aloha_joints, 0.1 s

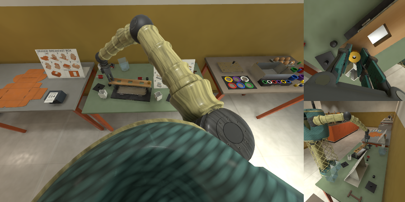R joints 101 12 37 63 -50 -52 -52, 935 -114 916, 1 1 -100, -100 10 -1, 24. Torso joints 802. Base. Head -34 57. Camera 108 -41 1636, 45 -30 -84, -56 -83 0
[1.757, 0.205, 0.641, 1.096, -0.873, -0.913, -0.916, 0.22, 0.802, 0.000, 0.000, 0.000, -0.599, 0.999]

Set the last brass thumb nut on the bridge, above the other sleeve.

[1.784, 0.171, 0.563, 1.098, -0.787, -0.887, -0.470, 0.13, 0.800, 0.000, 0.000, -0.001, -0.597, 0.999]
